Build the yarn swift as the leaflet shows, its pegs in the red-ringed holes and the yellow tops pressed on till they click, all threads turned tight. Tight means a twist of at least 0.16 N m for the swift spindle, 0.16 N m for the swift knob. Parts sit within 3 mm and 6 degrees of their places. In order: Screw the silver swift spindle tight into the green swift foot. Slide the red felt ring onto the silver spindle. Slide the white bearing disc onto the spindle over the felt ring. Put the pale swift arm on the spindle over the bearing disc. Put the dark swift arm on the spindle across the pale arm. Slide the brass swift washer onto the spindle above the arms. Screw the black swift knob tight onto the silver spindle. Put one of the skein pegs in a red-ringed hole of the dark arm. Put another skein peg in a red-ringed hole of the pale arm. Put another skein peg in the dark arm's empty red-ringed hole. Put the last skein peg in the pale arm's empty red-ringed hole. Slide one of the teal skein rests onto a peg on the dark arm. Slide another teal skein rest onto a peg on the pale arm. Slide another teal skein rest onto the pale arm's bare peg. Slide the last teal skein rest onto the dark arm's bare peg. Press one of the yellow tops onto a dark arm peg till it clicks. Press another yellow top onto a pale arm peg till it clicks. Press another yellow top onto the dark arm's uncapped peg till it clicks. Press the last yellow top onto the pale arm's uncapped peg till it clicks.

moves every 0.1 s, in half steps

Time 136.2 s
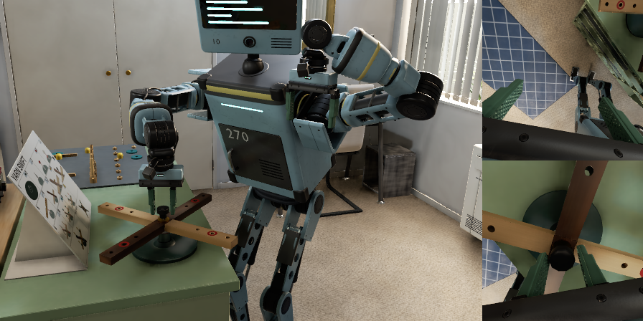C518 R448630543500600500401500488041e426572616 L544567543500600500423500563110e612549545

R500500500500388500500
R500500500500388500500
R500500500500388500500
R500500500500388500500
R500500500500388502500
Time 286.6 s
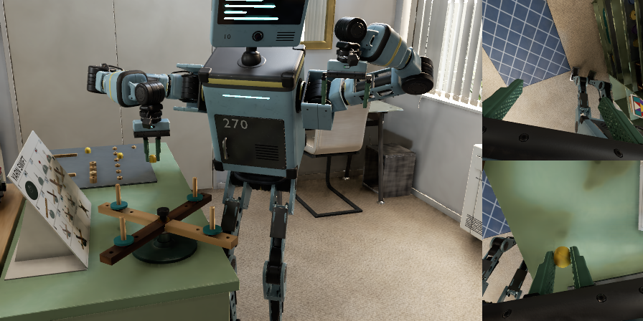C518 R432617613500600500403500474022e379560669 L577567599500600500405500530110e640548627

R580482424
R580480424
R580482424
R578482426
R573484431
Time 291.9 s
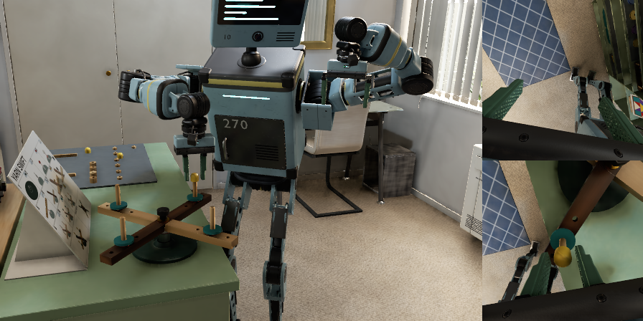C518 R467619577500600500403500474036e415560634 L577567599500600500405500530110e640548627

R500486500
R498468500
R495450503
R488446512
R473466526
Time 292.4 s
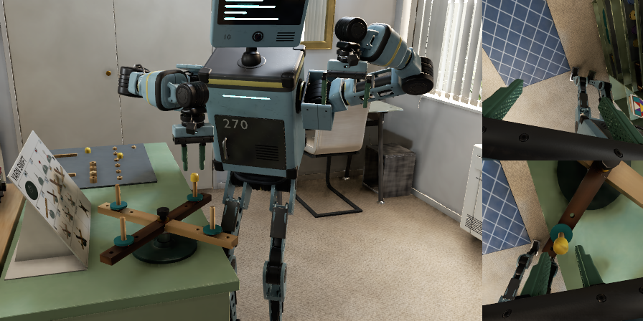C518 R466610578500600499403500474036e414556635 L577567599500600500405500530110e640548627

R459492540e450488534
R440510557e431496547
R427514571e418500561
R422516578
R421518580
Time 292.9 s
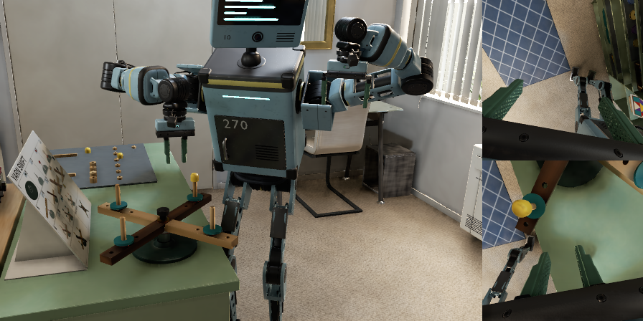C518 R452610591500600499403500474036e396555649 L577567599500600500405500530110e640548627

R424516578
R424518578
R423518580
R425516581
R425516582502500500500e452516601
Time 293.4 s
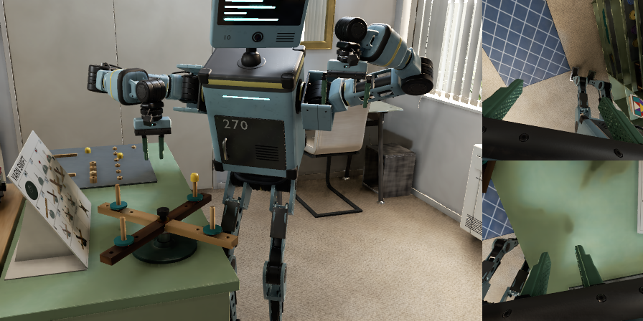C518 R429615615500600499403500474036e378560673 L577567599500600500405499530110e640548627

R427516583
R427516583
R429518583
R429516583
R429516585
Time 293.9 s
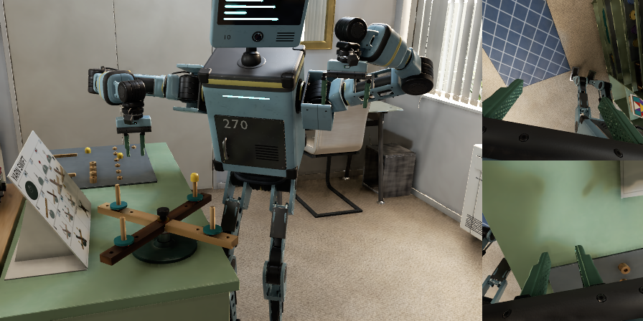C518 R410620638500600500403500474036e370568703 L577567599500600500405500530110e640548627

R430518587
R432518588
R432516586
R432516586e536534612
R434516588e545536607
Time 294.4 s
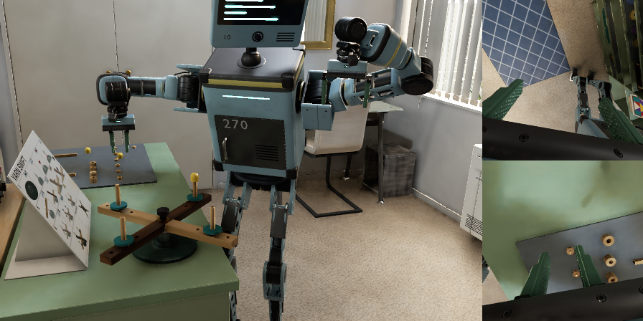C518 R394624659501600500404500474036e375577736 L577567599500600500405499530110e640548627

R434516588e551536602
R436516590e555532591
R436518590e557526581
R438518591e559520571
R438516591502500502500e556516562
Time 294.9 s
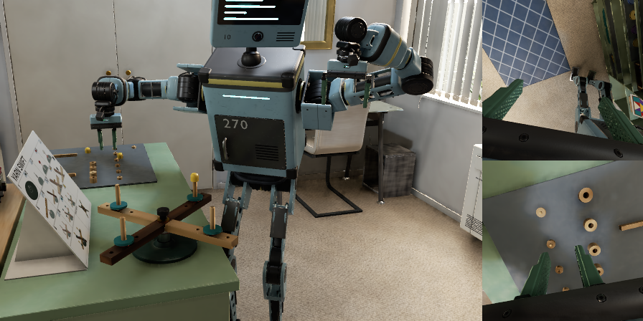C518 R375629686501600499404501474036e390585760 L577567599500600500405500530110e640548627

R439518593e555502556
R439518593e550486549
R442516591
R442514591
R441516593
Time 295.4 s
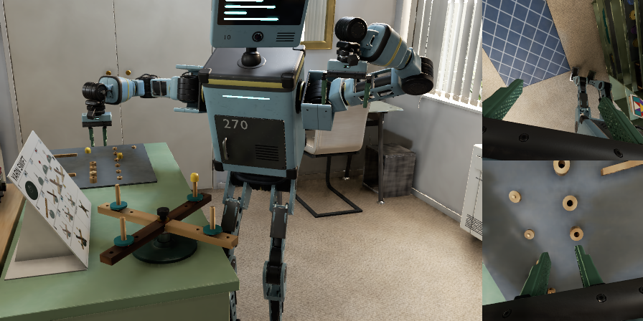C518 R359633711500600500403500474036e403584773 L577567599500600500405500530110e640548627

R443518594e531502522
R445518596e526506517
R445516596e518504511
R447516596502500500500e509502506
R447516594e506502503
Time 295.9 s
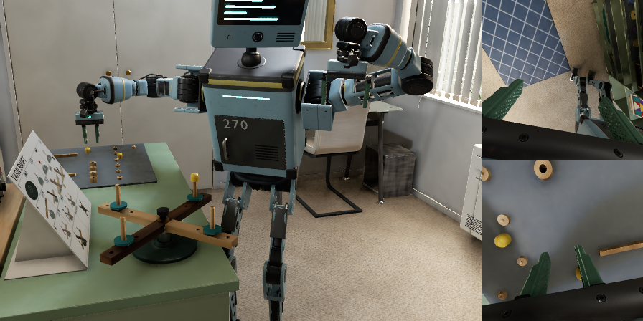C518 R344638737501600500404500474036e409584777 L577567599500600500405500530110e640548627

R450516591e500500500
R455516584e496498497
R464514565e491500494
R476516547e493504495
R486520524
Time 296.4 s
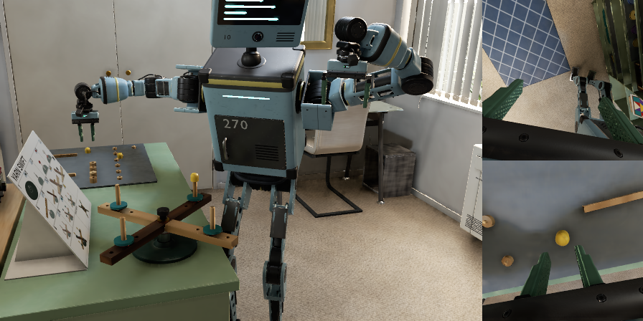C518 R334642756500600500404500474036e408585776 L577567599500600500405500530110e640548627

R494522509
R498514502
hold
R500500498
hold
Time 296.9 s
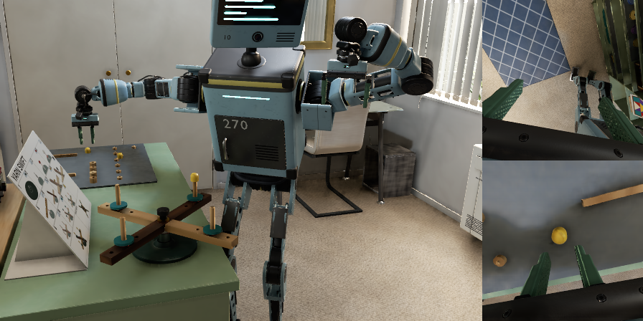C518 R333645758500600500404500474036e407586776 L577567599500600500405500530110e640548627

R500500498
R504504487
R508512475
R506528477
R505538485e499520496
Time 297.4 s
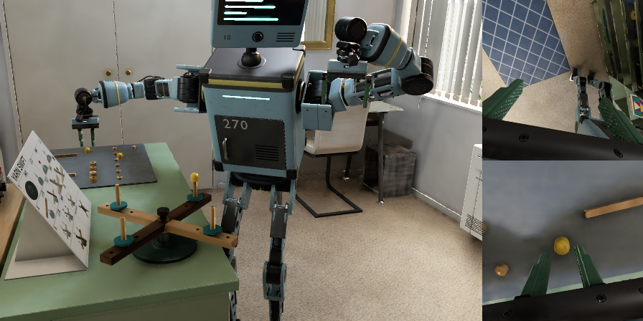C518 R334648754500600500404500474036e407586776 L577567599500600500405500530110e640548627

R501534492
R500524498500500500476
R500512500
R500504500
hold
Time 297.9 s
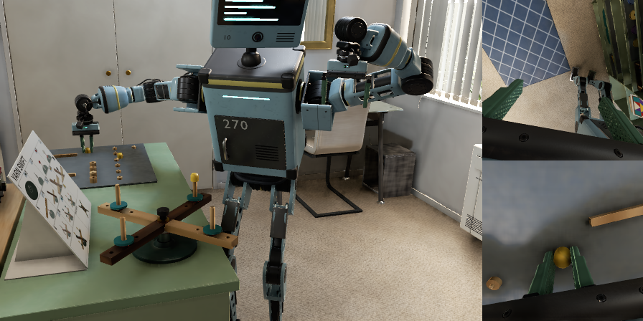C518 R334654753500600500403500474023e407589775 L577567599500600500405500530110e640548627

hold
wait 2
R500486500
R502468498
R506456491
R510456477e505488505
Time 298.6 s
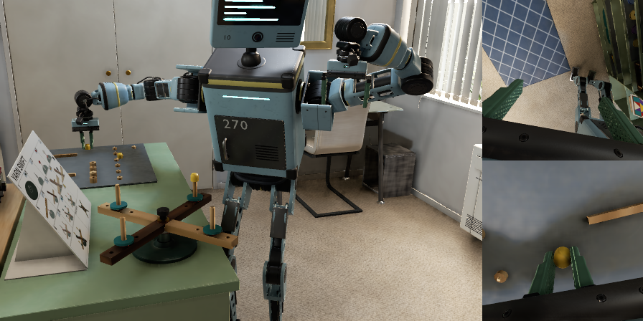C518 R335648752500600500404500474022e408586776 L577567599500600500405500530110e640548627

R520466455e502494502
R528478430
R537482413e496502497
R541482404
R542480400498500500500
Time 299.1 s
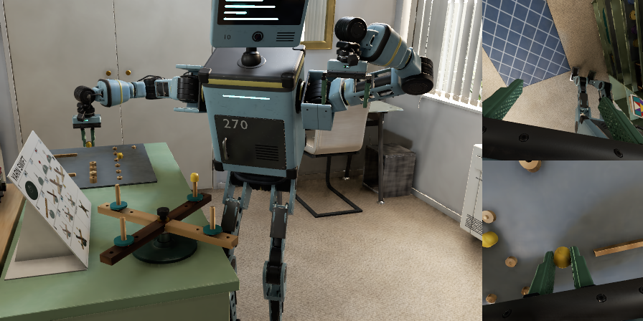C518 R343641733500600501403500474022e407585776 L577567599500600500405500530110e640548627

R542482398e473496481
R544480398e470504477
R544482400e466500474
R544482400e459496467
R544480400e453496457
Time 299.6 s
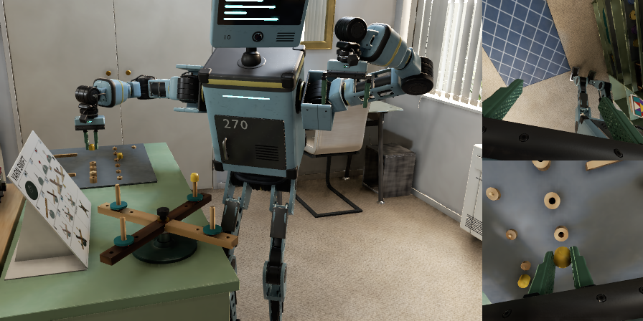C518 R354636706500600500403500474022e398585769 L577567599500600500405500530110e640548627

R542480400e448492448
R542480398e445488442
R544482398e446488438
R544480400e447484430
R543482402e448482424
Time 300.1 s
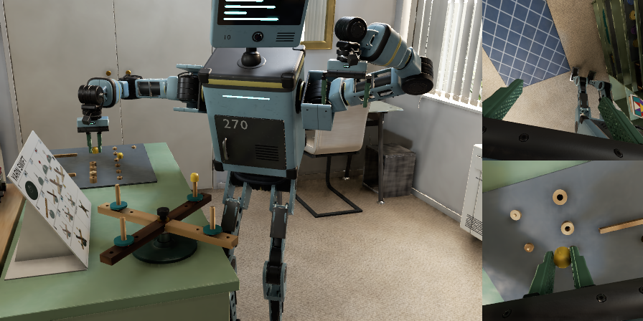C518 R364631682500600500403500474022e384581753 L577567599500600500405500530110e640548627

R544480400
R542480398
R542482400
R544482400
R544480400
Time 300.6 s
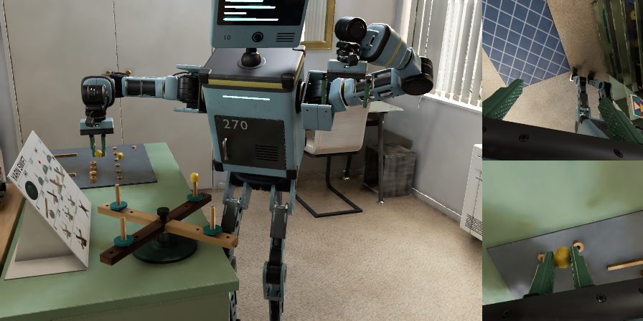C518 R377626652500600501403500474022e372575728 L577567599500600500405500530110e640548627

R544480400498500500500
R544480400e489472397
R544480400e498468394
R542480400e506466392
R543484402
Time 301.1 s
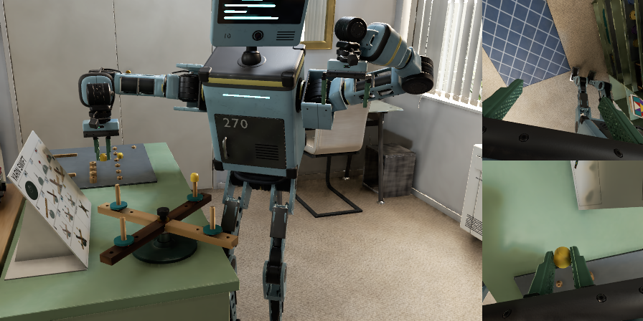C518 R388620625500600500403500474022e370567699 L577567599500600500405500530110e640547628

R544480400
R544480400
R544480400
R544480400
R544480400e549484405
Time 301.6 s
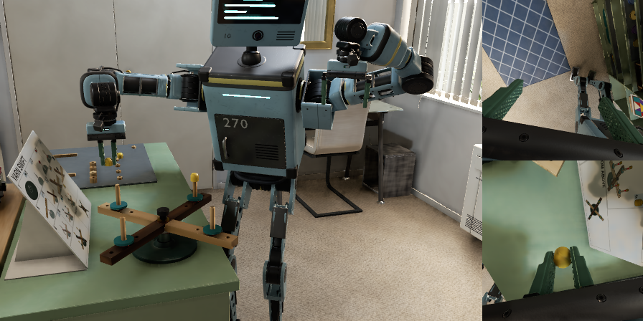C518 R400615598500600500403500474022e378563671 L577567599500600500405500530110e640547628

R542482400e556484408
R541482402e564488410
R541478406e569490417
R537484417e569494427
R527490436e558498443
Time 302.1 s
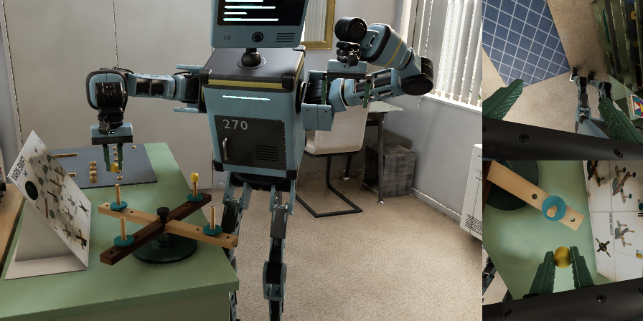C518 R411611572500600501403500474022e396560647 L577567599500600500405500530110e640548627

R518498454e543500465
R508514477
R502518490
R498514498
hold
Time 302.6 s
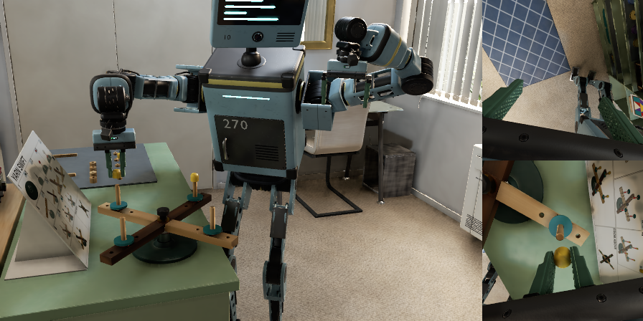C518 R413613566500600500403500474022e402561642 L577567599500600500405500530110e640548627

R500500500
hold
hold
R501500492
R505500485
R506504479
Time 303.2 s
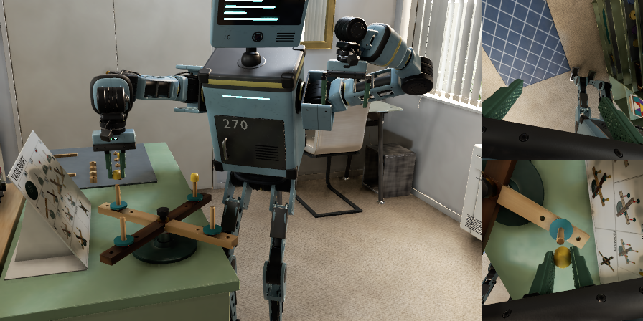C518 R414613564500600500403500474022e403561641 L577567599500600500405500530110e640548627

R506508475
R505510483
R504512490
R498510498
R498508502
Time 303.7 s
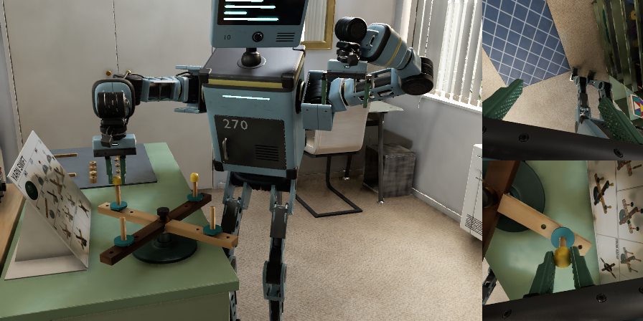C518 R414616561500600500403500474022e408563637 L577567599500600500405500530110e640548627

R500506502
R502508502
R500514500
R500520500
R498524502
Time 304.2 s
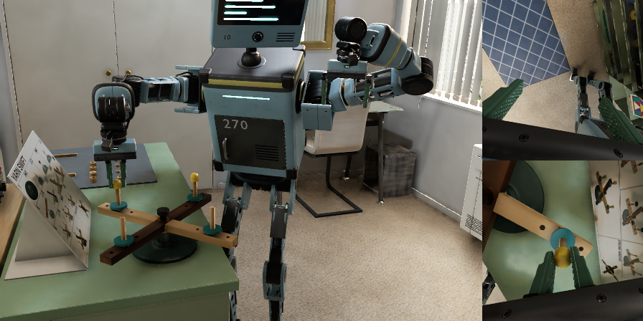C518 R414619561500600500403500474022e407565638 L577567599500600500405500530110e640548627

R496524501
R496524501
R498522502
R498522502
R498522502
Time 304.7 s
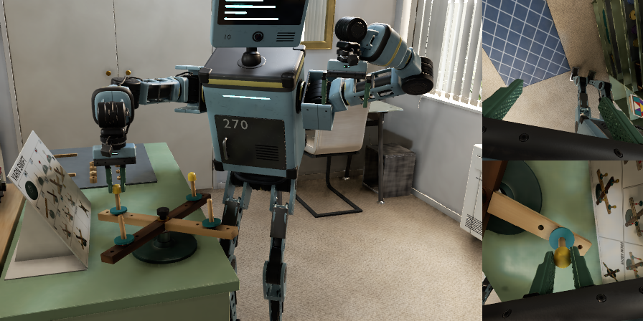C518 R414622561500600499403500474022e406566638 L577567600500600500405500530110e640548627

hold
hold
R500510500
R500500500
R502490498
R504482499
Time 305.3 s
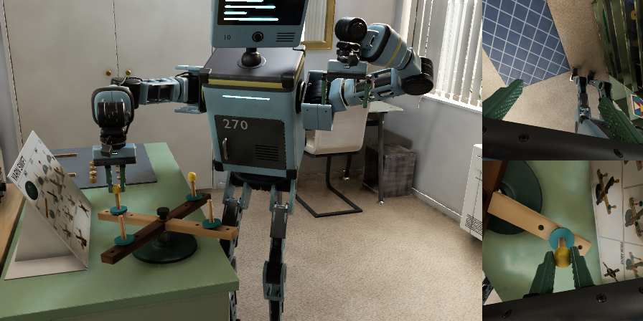C518 R414622561500600500403500474022e406566638 L577567599500600500405500530110e640548627

R504478499
R502478498
R502484498
R500490500
R500496500
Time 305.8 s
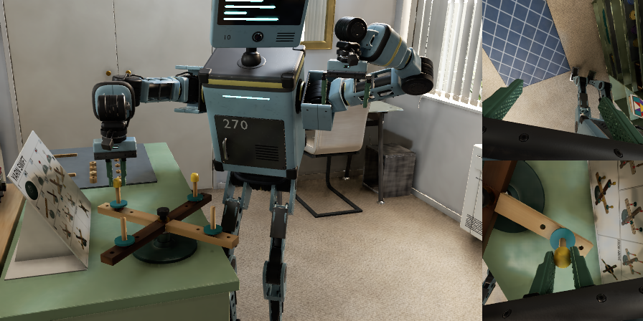C518 R414617561500600500403500474022e407564637 L577567599500600500405500530110e640548627

hold
hold
R500504500
R500506500
R500508500
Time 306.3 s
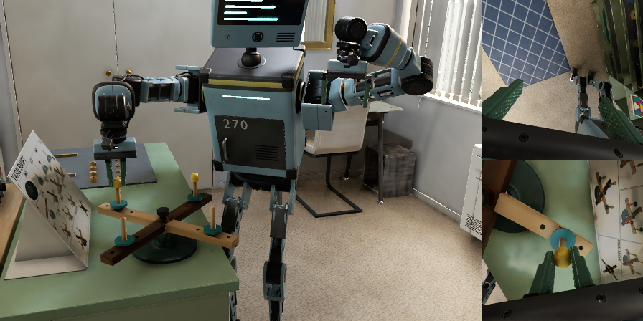C518 R414618561500600500403500474022e407564637 L577567599500600500405500530110e640548627

R500506500500500500513
R500504500
R500502500
hold
hold
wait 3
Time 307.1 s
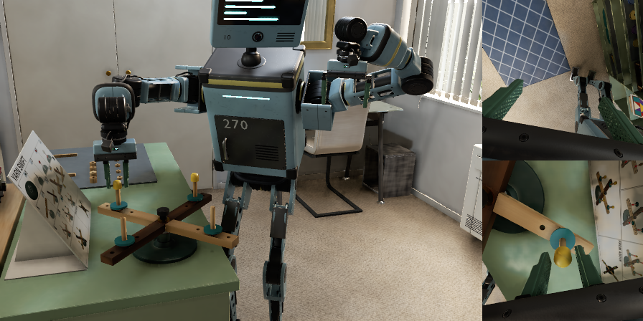C518 R415619561500600500403500474035e407565637 L577567599500600500405500530110e640548627

R500486500
R500468502
R497452504
R492448511
R479466525
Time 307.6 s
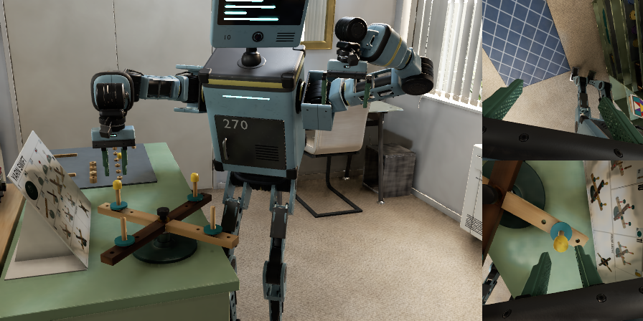C518 R414610562500600500403500474035e407561638 L577567599500600500405500530110e640548627

R467492541
R449510560
R438516577
R433520584
R433520584e433502582
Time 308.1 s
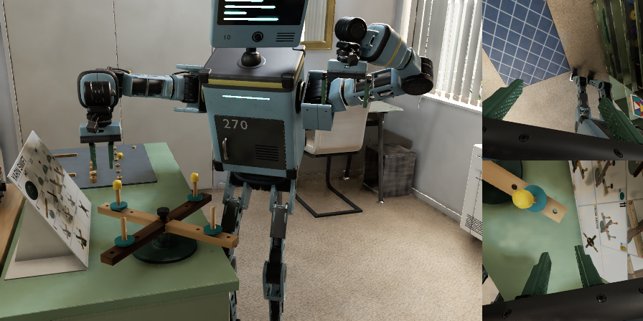C518 R399612581500600499403500474035e389561655 L577567600500600500405500530110e640548627

R433520584e441504583
R433518584
R432522586
R433518584
R433520584
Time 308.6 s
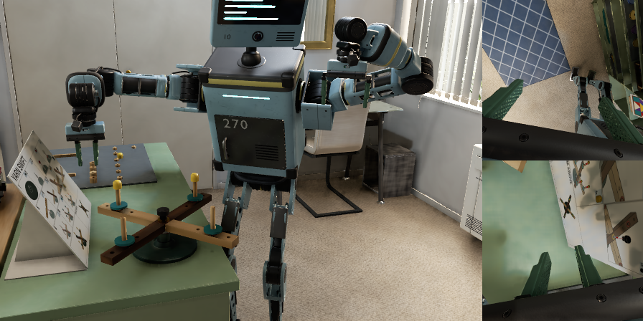C518 R383617601500600499403500474035e375564678 L577567599500600500405500530110e640548627

R433520584
R433520584
R431520583
R431520583
R433520584
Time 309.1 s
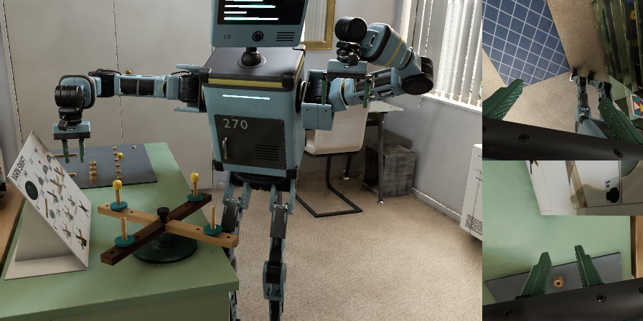C518 R365622624500600500404500474035e370569701 L577567599500600500405500530110e640548627

R433520584
R433520584
R435522582
R433526584
R433528582
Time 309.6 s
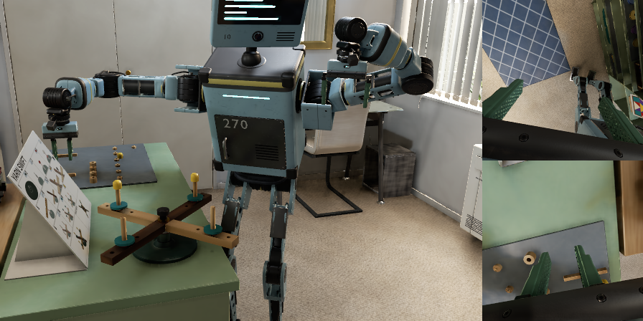C518 R345629649500600499403500474035e370573720 L577567599500600500405500530110e640548627

R435528582
R435528582
R433528584e513512541
R435528582e512512535
R435526580e510510524
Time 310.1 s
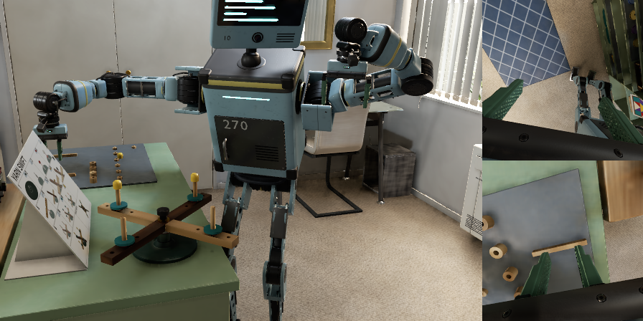C518 R328636671500600499404500474035e373576732 L577567599500600500405500530110e640548627

R438524577e507504517
R443526573502500500500e504504511
R456524555e503502505
R469524539e502502500
R482522521e502502498
